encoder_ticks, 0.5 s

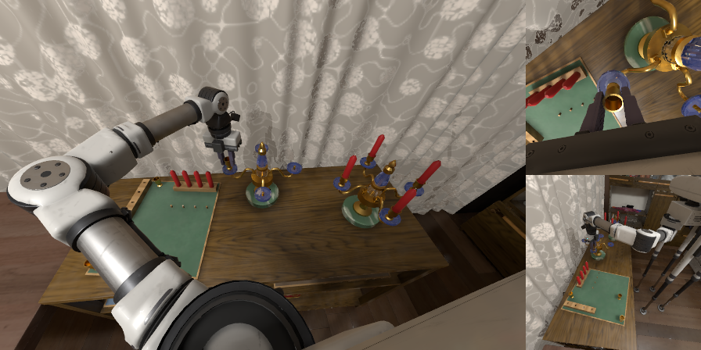R joints -44 102 90 96 76 87 -21, 763 -51 979, -2 -4 -100, -52 -86 4, 26. Torso joints 652. Base. Camera 246 -23 1443, 66 -20 -73, -29 -96 0
1547,3206,3077,3142,2914,3041,1813,26,652,0,0,2048

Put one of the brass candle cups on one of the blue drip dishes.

1548,3198,3087,3146,2923,3031,1810,0,652,0,0,2048
